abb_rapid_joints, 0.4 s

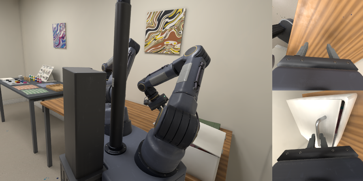R joints -36 61 36 101 -68 97 83, 346 49 229, 42 -53 -74, -21 73 -65, 16. L joints 8 34 -81 94 -141 -65 35, 249 583 221, 6 -6 -100, 77 64 0, 65. Torso joints 592. Base. Camera -318 -450 550, 62 75 -23, 78 -62 8
T_ROB_R: MoveAbsJ [-35.9,60.5,36.2,100.6,-68.5,96.7,83.1], vmax, fine, tool0;
T_ROB_R: g_MoveTo 16.4;
T_ROB_L: MoveAbsJ [8.0,34.3,-80.5,94.5,-141.3,-64.7,35.3], vmax, fine, tool0;
T_ROB_L: g_MoveTo 65.0;
Set_torso [592.5];
Set_base [0.0,0.0,0.0];

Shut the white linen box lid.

T_ROB_R: MoveAbsJ [-36.3,61.0,35.8,100.4,-68.6,96.8,83.4], vmax, fine, tool0;
T_ROB_R: g_MoveTo 15.8;
Set_base [-0.1,0.2,0.0];
